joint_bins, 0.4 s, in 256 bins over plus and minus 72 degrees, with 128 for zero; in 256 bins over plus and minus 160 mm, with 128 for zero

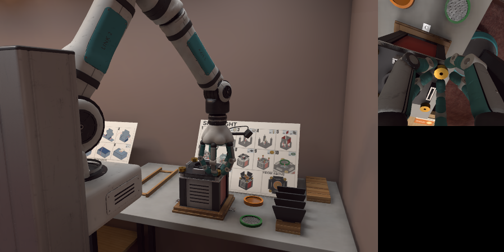R joints 25 22 116 0 43 -171, 485 -197 961, -1 0 -100, -83 56 1, 32, tips 0 -24 146, 23 -7 147, 14 19 146, -15 19 147, -23 -7 146. Torso joints 703. Base. Camera -399 -443 1262, 92 36 -17, 36 -93 -1

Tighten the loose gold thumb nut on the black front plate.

128 127 129 129 127 129 34 128 131 128 124 130 128 125 124 128 132 123 129 131 129 128 128 128 128 128
